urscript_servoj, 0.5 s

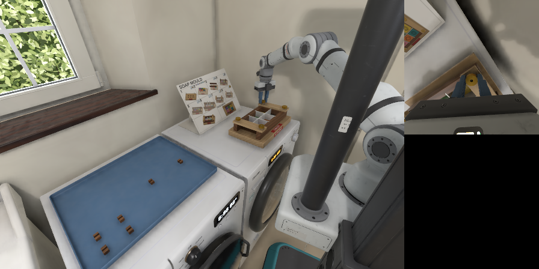R joints -40 60 54 0 67 -8, 609 460 959, -1 0 -100, 74 -68 -1, 27. Torso joints 559. Base. Camera -476 215 1424, 70 46 -54, 51 -86 -7
servoj([-0.6958, 1.0452, 0.9421, 0.0060, 1.1644, -0.1334])
rq_move(194)
set_torso([0.559])
set_base([0.000, 0.000, 0.0000])

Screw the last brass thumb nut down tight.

servoj([-0.6970, 1.0429, 0.9479, 0.0024, 1.1568, 0.9156])
rq_move(255)
set_base([0.000, 0.000, 0.0005])
